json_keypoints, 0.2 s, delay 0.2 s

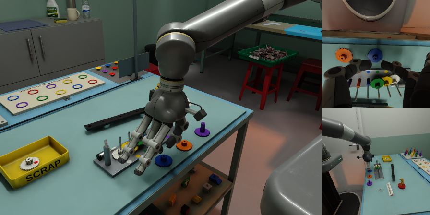R 456 113 58, -2 9 -100, -17 98 9, 21, tips 0 -23 158, 30 125 157, 0 21 160, -30 122 159. Base. Camera 34 471 493, 68 -55 -49, -62 -79 3
{"arm": {"points": [458.0, 102.4, 177.8, 459.5, 93.2, 56.4, 452.5, 133.3, 60.2], "thumb": [0.0, -23.1, 158.0], "index": [30.3, 124.5, 157.0], "middle": [0.0, 21.1, 160.0], "ring": [-30.3, 122.1, 159.3]}, "base": [0.0, 0.0, 0.000]}

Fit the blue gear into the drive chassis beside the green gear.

{"arm": {"points": [457.9, 104.5, 144.7, 459.1, 95.4, 23.3, 452.8, 135.4, 27.0], "thumb": [0.0, -23.3, 157.2], "index": [30.3, 124.3, 157.3], "middle": [0.0, 21.2, 159.9], "ring": [-30.3, 125.5, 156.0]}}
